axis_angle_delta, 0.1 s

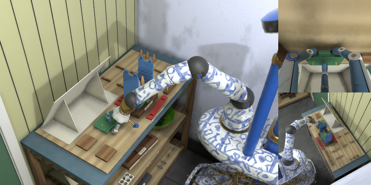R 573 336 38, 45 0 -89, 45 87 22, 50, tips 0 -33 147, 29 17 147, -28 17 147. Base. Camera -161 1246 1290, 40 -63 -67, -84 -54 0

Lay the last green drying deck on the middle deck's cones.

position: 0.0 0.0 0.1; gripper: 4.8; thumb: 0.0 0.1 0.0; index: -0.1 -0.1 0.0; middle: 0.2 -0.1 0.0
